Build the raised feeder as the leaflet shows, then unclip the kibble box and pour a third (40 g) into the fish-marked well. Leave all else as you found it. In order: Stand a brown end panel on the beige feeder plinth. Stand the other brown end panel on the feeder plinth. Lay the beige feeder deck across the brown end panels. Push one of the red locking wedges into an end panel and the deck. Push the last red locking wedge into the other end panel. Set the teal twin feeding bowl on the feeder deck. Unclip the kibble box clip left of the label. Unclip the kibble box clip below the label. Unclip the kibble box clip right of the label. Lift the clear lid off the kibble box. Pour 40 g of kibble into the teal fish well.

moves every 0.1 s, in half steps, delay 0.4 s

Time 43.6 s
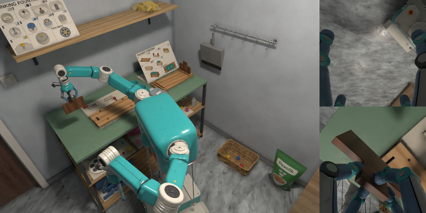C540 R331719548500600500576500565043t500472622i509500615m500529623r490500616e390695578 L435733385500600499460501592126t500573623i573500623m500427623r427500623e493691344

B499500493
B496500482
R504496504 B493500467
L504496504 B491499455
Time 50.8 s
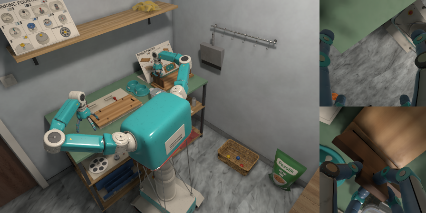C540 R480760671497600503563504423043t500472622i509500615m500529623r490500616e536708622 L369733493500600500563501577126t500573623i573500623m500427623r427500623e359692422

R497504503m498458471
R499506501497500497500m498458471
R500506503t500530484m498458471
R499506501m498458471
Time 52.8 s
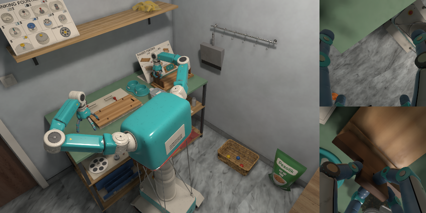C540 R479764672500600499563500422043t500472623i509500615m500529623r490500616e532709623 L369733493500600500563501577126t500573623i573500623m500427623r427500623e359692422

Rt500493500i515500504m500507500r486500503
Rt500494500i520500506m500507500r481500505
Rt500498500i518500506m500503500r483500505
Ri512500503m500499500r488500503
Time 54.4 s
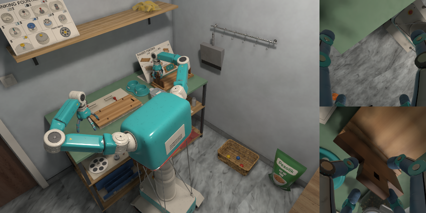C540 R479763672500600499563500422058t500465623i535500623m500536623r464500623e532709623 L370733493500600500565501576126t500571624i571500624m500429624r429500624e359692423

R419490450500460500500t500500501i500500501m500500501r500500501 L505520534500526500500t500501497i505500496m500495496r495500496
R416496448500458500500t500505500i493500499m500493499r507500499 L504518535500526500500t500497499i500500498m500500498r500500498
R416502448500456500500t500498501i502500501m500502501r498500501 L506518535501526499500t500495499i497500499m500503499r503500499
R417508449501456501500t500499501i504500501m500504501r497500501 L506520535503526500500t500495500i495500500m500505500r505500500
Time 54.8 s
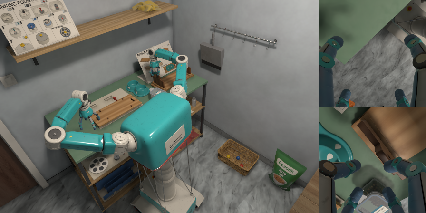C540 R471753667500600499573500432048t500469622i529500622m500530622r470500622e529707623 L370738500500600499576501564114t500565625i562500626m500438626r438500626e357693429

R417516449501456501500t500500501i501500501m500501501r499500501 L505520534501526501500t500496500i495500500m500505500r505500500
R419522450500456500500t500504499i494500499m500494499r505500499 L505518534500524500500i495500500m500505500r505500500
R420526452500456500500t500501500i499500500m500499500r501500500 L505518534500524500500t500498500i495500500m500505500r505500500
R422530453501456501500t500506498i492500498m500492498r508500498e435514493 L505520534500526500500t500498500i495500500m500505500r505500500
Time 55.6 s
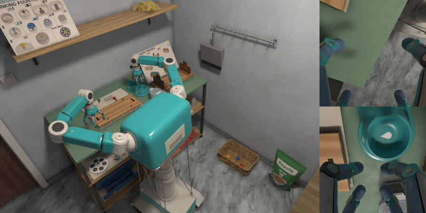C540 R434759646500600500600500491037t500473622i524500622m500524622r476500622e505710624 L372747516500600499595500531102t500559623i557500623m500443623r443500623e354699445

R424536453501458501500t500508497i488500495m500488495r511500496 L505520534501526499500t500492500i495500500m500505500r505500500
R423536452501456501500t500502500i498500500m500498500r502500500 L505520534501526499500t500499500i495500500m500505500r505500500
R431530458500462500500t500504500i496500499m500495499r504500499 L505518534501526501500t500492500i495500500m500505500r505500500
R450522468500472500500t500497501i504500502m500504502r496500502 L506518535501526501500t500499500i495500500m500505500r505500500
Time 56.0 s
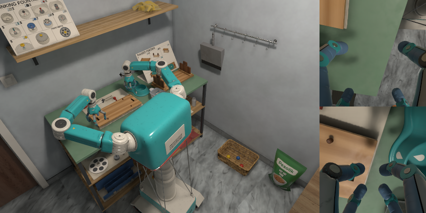C540 R417768636500600500597500524033t500476623i522500623m500522622r478500622e490714621 L373752524500600499599501511090t500552623i551500623m500449623r449500623e354701453

R473512481501484501500t500498501i506500502m500505502r495500502 L506518535500524500500t500492500i495500500m500505500r505500500
R490502493i506500502 L506518535500524500500t500496500i495500500m500505500r505500500
L506518535500526500500t500495500i495500500m500505500r505500500
R501498499m500502501 L505518534501526501500t500495500i495500500m500505500r505500500
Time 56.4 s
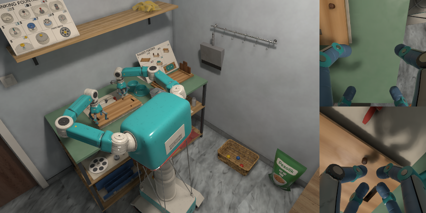C540 R401776626501600500586500551022t500481622i516500621m500516621r483500621e474719613 L374757532500600500600500491079t500546623i546500623m500454623r454500623e355705461

L505520534501526501500t500495500i495500500m500505500r505500500
L508520534501526499500t500495500i495500500m500505500r505500500
L506520535501526499500t500495500i495500500m500505500r505500500
R501496499 L505518534500526500500t500495500i495500500m500505500r505500500
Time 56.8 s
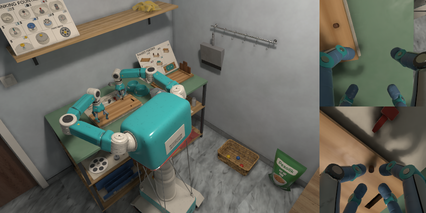C540 R399777625500600500583500555029t500478623i521500623m500521623r479500623e470720611 L375762540500600499596500472068t500541623i540500623m500460623r460500623e357708469

L505518534501524501500t500495500i495500500m500505500r505500500
L505518534501524501500t500495500i495500500m500505500r505500500
R501496499500498500500 L505518534500526500500t500495500i495500500m500505500r505500500
L506518535500526500500t500495500i495500500m500505500r505500500
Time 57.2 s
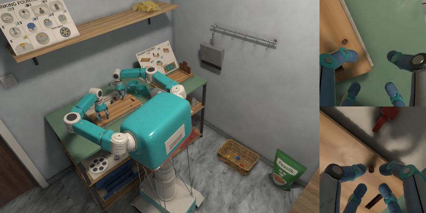C540 R399777625500600500583500555030t500478623i522500623m500521623r478500623e470721611 L376767547500600500589500454056t500535623i535500623m500465623r465500623e359712476

L506520535501526501500t500495500i495500500m500505500r505500500
L506520535501526501500t500496500i495500500m500505500r505500500
L507516530501522499500t500496500i495500500m500505500r505500500
L504510521501516499500t500497499i497500499m500503499r503500499
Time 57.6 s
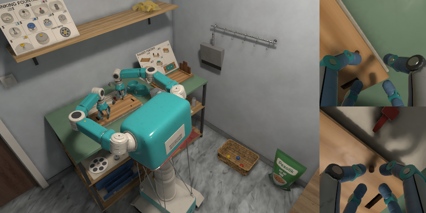C540 R399777625500600500583500556030t500478623i522500623m500521623r478500623e470720611 L376771555500600499578499438044t500528623i529500623m500471623r471500623e363715484

L503506511501510501500t500490496i487500495m500513495r513500495
L501500504t500497499i497500499m500503499r503500499
Lt500494498i491500497m500509497r509500497
L501496499500500500500t500504502i504500503m500496503r496500503
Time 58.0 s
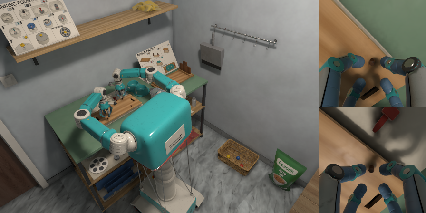C540 R399777625500600500583500556030t500478623i522500623m500521623r478500623e470720611 L377776562501600500566499425034t500523623i524500623m500476623r476500623e368718490

Lt500504502
R501502499500502500500t500502499i497500499m500496498r503500499 L500502497t500504502
R504510496t500506498i492500497m500491496r508500497 L499510496
R504518496t500502499i498500499m500497499r502500499 L496518493t500499500i499500500m500501500r501500500
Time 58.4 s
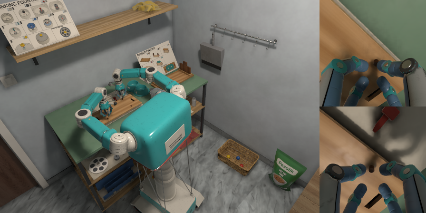C540 R399777625500600500583500556030t500478623i522500623m500521623r478500623e470720611 L377776564500600500564500423020t500517621i516500620m500484620r484500620e369719492

R503520497499502501500t500505498i492500497m500492497r508500497 L496522493i499500500m500501500r501500500
R503520497t500499501i501500501m500502501r499500501 L497522494t500498499i496500498m500504498r504500498
R503518497t500504499i494500498m500495498r506500498 L500520497t500494498i491500497m500509497r509500497
R501516499t500498502i503500502m500503502r497500502 L501516499t500498499i497500499m500503499r503500499
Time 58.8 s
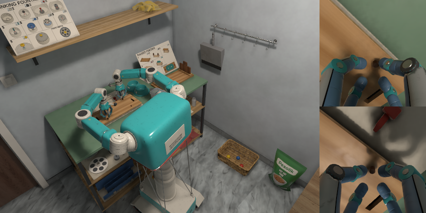C540 R399779624500600500583500555022t500482622i518500621m500516621r483500621e470721611 L377778563500600500564500423028t500521623i521500623m500479623r479500623e368720492

R501510499t500503499i495500499m500495499r505500499 L501510499t500496499i495500498m500505498r505500498
R501504499t500499500i501500501m500502501r499500501 L501506499t500502502i504500502m500496502r496500502
Rt500498501i504500502m500504502r496500502
Lt500503501
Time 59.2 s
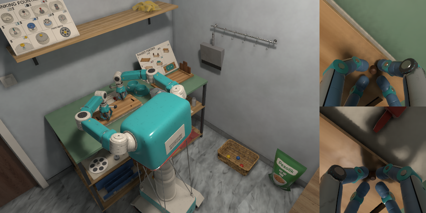C540 R400784624500600500584500555017t500484621i514500621m500514620r486500621e471724611 L376783562500600500564500423019t500517622i515500621m500485621r485500621e368723491

Rm500504502
Rm500503501r497500501
Rt500504501i496500501m500496501r504500501 Lt500495500i495500500m500504500r504500500
Lt500495500
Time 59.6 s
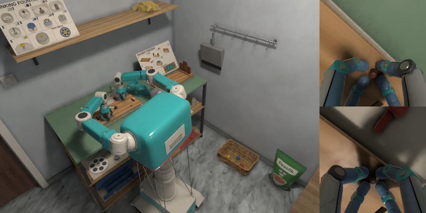C540 R399785624500600500584501555020t500483622i516500622m500516622r484500622e471725611 L377785562500600500564500423021t500517623i517500623m500483623r483500623e368724491

Rt500505500i495500500r505500500 Lt500495500i495500500m500505500r505500500
Rt500506500i494500500m500494500r506500500 Lt500495500i495500500m500505500r505500500
Rt500506500i494500500m500494500r506500500 Lt500495500i495500500m500505500r505500500
Rt500506500i494500500m500494500r506500500 Lt500495500i495500500m500505500r505500500
Rt500503499i498500499m500494499r506500499 Lt500495500i494500500m500505500r500500499
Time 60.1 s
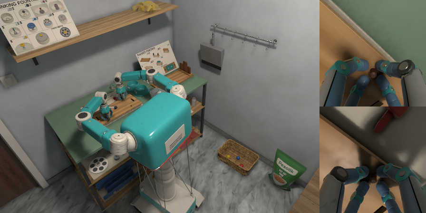C540 R400785624500600500584501555018t500484624i516500624m500515624r484500624e471724611 L377785562500600500564500423018t500515623i516500623m500484623r484500623e368724491

Rt500507496i491500495m500491495r509500495 Lt500500499i494500500m500500499r499500500
Rt500517489i475500483m500476483r524500483 Lt500494496i491500495m500509495r510500495
Rt500526480i464500469m500465469r534500469 Lt500483489i477500483m500524483r526500484
Rt500528477i462500464m500463464r536500464 Lt500475481i467500469m500535470r537500469
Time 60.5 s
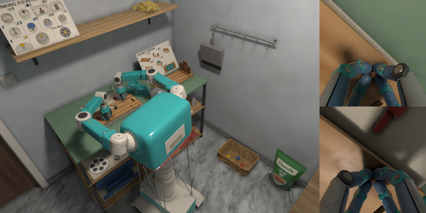C540 R399784624500600500584500555008t500490624i511500624m500511624r490500624e471724611 L376785562500600500564500423008t500510623i510500623m500489624r488500624e368724491

Ri463500465m500464465r536500465 Lt500474479i465500465m500537466r538500465
Rt500527478r535500466 Lt500475480i466500467
hold
Lr537500466
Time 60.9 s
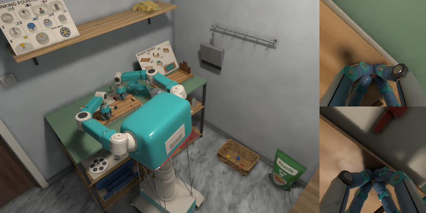C540 R400785624500600500584500555004t500491623i509500623m500508623r492500623e471725611 L377785562500600500564500423004t500508622i507500623m500490623r489500623e368724491

hold
hold
R500488500 L500486500
R501474499 L501472499
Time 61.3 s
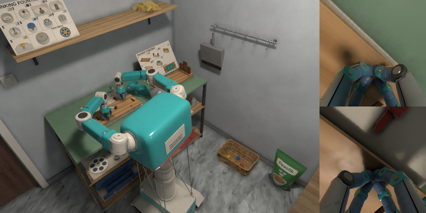C540 R400785624500600500584500555003t500492623i509500623m500508623r492500623e471725611 L377785562500600500564500423003t500507622i506500622m500491622r490500623e368724491

R504450496500500500500 L504450496
R509432492 L510430490
R512420486 L513420485
R514418483 L516420482t499476481m499537466
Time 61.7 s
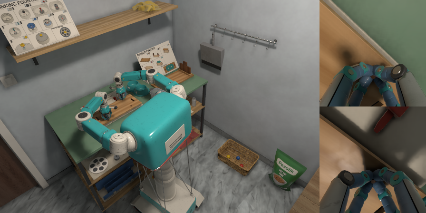C540 R399785624500600500584500555003t500492623i509500623m500508623r492500623e471724611 L376785562500600500564500423003t500507622i506500622m500491622r490500623e368723491

R517416483 L517420481t499476481m499537466
R519418482 L517418481t499476481m499537466
R519418482 L516418479t499476481i467499468m498537466r538499465
R516420482 L516422479t499476481i467499468m498537466r538499465
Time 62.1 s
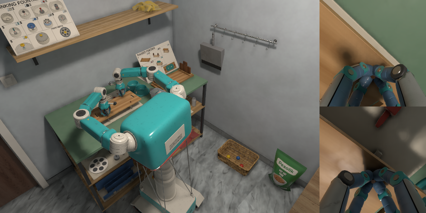C540 R401772623500600500584500554003t500492623i509500623m500508623r492500622e472718612 L378772561500600500564500423002t500506622i506500622m500491622r490500623e367717489

R514436486 L513436485t499476481i467499468m498537466r538499465
R511456492 L509456489t499476481m498537465r537499465
R506476497 L506476494t499476481m498537465r537499465
Lt499476482i467499468m498537466r538499465
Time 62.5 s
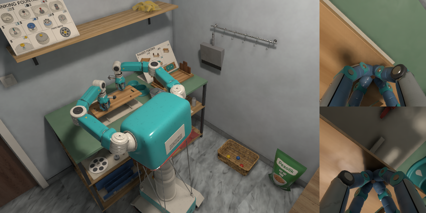C540 R404755619500600499584501555003t500492623i509500623m500508623r492500623e476709613 L381755557500600500564500423003t500506622i506500622m500491622r490500623e366707487

R501494499 Lt499476482i467499468m498537466r538499465
L500496497t499477482i467499468m498537466r538499465
Lt499476481i467499467m498537465r538499464
Lt499476481i467499467m498537465r538499464 B499500497
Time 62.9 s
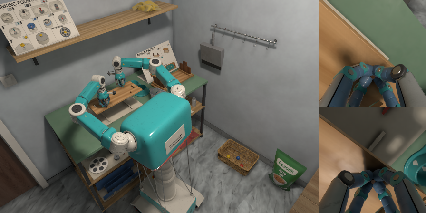C540 R406746617500600499584500555003t500492623i509500623m500508623r492500623e477704613 L383746555500600500564500423003t500506622i506500622m500491622r490500623e367703485

R503496500 Lt499476481i467499467m498537465r538499464 B496500491
Lt499477481i467499468m498537465r538499465 B494500482
Lt499477481i467499468m497537465r538499464 B491500475
L504494499500502500500t499477481i467499468m497537465r538499464 B489499468
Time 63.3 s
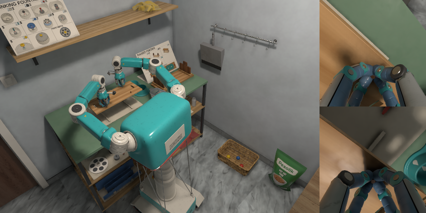C540 R406746617500600499584500554003t500492623i509500623m500508623r492500623e477704613 L383746555500600500564500423003t500506622i506500622m500491622r490500623e367703485

R506496500 Lt499477482i467499468m497537465r538499465 B486498461
Lt499477482i467499468m497537465r537499465 B484497454
R504494499 L503496497t499477482i467499469m497537466r538499465 B482496445
Lt499477482i467499469m497537466r538499465 B479495436
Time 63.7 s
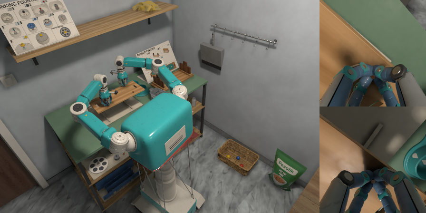C540 R413746618500600499586500551003t500492623i509500623m500508623r492500623e484704611 L387746557500600500561500421002t500506622i506500622m500491622r490500623e369703488

R503496500 Lt499477482i467499469m497537465r538499465 B477494425
L503494497t499477482i467499469m497537465r538499464 B476493414
Lt499477482i467499469m497537465r538499464 B474492407
R504496501 Lt499477482i468498469m497537465r538499464 B473490402
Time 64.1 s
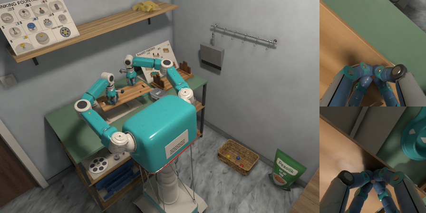C540 R431746618500600499591500542003t500492623i509500623m500508623r492500622e501704605 L399746561500600500552500414002t500506622i506500622m500491622r490500623e374703494

L501496499t499477482i468498469m497537465r538499464 B472488398
Lt499477482i468498469m497537465r538499464 B471485396
Lt498477482i468498469m497537465r538499464 B470483394
L500494497t498477482i468498469m497537465r538498463 B471481392
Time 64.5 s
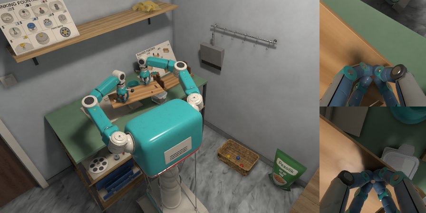C540 R460746617500600499597500526003t500492623i509500623m500508623r492500622e526704591 L419746565500600500537500407002t500506622i506500622m500491622r490500623e382703504

Lt498477482i468498469m497537465r538498463 B472478392
Lt498477482i468498469m497537465r538498464 B472476390
Lt498477483i468498470m497537465r538498465 B472474389
Lt498478483i468498470m497537465r538498464 B473471391
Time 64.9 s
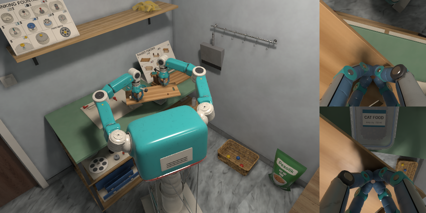C540 R498746608500600499600500503003t500492623i509500623m500508623r492500622e557704567 L446746567500600500514500401002t500506622i506500622m500491622r490500623e397703516

R501494499 Lt498478483i468498470m497537465r538498464 B473469393
Lt498477483i468498470m497537464r538498464 B473467393
Lt498477483i468498470m497537464r538498463 B474464396
Lt498477483i468498470m497537465r538498463 B475462401
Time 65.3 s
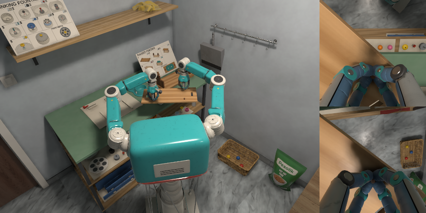C540 R535746590499600500598501478003t500492623i509500623m500508623r492500622e582705536 L475746563500600500489500401002t500506622i506500622m500491622r490500623e414703526

Lt498477482i468498470m497537464r538498463 B476459403
Lt498477482i468498470m497537464r538498463 B477457406
Rm501464466 Lt498477482i468498470m497537464r538498463 B478455411
Lt498478482i468498470m496537464r538498463 B479452416
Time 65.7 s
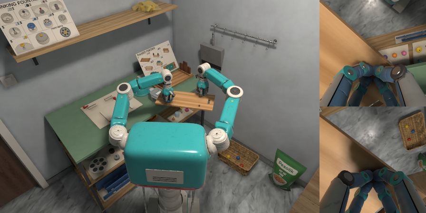C540 R565745566499600500590501456003t500492623i509500623m500508623r492500622e598704503 L500745554500600500466500406003t500507622i506500622m500491622r490500623e432703532

Lt498478482i468498470m496537464r538498463 B481450421
Lt498478483i468498471m496537465r538498464 B483448426
R500496500 Lt498478483i469498471m496537465r538498463 B484447433
Lt498478483i469498471m496537464r538498463 B486445439
